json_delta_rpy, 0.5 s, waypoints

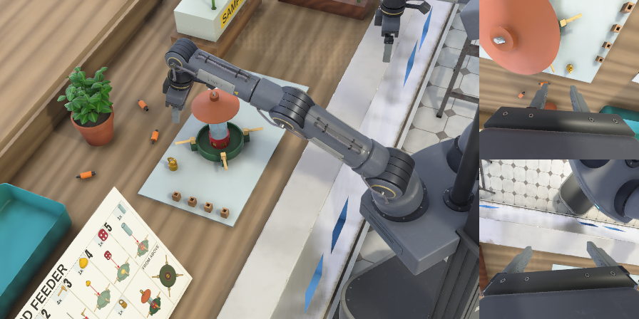R 379 -20 1248, 0 0 -100, -77 64 0, 110. L 513 604 1201, 12 12 -99, -71 71 0, 43. Base. Camera -742 1033 2536, 58 -28 -77, -50 -87 -6

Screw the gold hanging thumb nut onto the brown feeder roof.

{"right": {"position": {"x": 0.1, "y": -0.1, "z": 0.0}}, "left": {"position": {"x": -11.7, "y": 50.4, "z": -100.9}, "rotation": {"roll": 0.2, "pitch": 0.0, "yaw": 0.0}}, "base": {"forward": 0.1, "left": 0.1, "turn_left": 0.0}}
